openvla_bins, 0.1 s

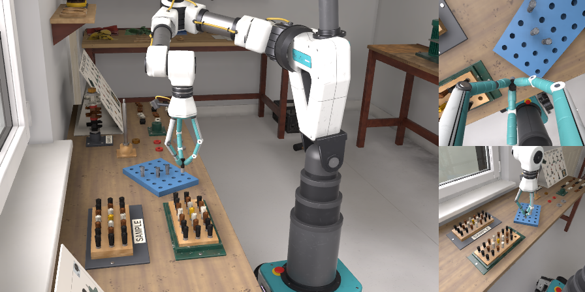R -110 45 1492, -3 93 37, 71 -25 66, 7, tips 0 -9 199, 9 6 199, -9 6 199. Base. Camera 700, 2 -93 -37

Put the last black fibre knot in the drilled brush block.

136 136 113 128 128 128 0 128 128 128 128 128 128 128 128 128 128 128 128
